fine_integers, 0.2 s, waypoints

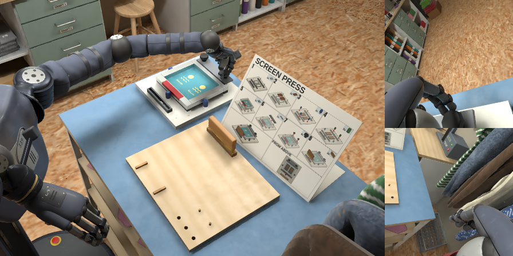R 362 -201 1199, 0 0 -100, 100 0 0, 96, tips 15 -12 123, 21 106 124, 4 106 125, -13 107 122, -28 104 102. L 601 661 949, 0 0 -100, -42 -91 0, 33, tips 15 -22 124, 23 -70 126, 6 -70 125, -10 -41 66, -22 -39 59. Base. Camera 659 -585 1933, -10 68 -72, 99 15 0
36188,-20061,119923,-22212,-22213,2,9600,1494,-1206,12305,2111,10567,12423,395,10634,12532,-1254,10670,12162,-2815,10437,10222,60117,66065,94918,-30643,6801,-38,3280,1521,-2230,12448,2345,-6971,12576,617,-7049,12518,-975,-4070,6612,-2153,-3946,5901,0,0,0

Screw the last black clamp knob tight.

36180,-20061,119929,-22213,-22213,-1,9600,1492,-1200,12307,2112,10562,12425,393,10631,12533,-1256,10666,12164,-2816,10434,10224,60130,66026,94999,-30415,7750,-39,2619,1527,-2566,12389,2344,-6823,12525,617,-6681,12464,-978,-4071,6574,-2133,-3946,5869,4,0,-6
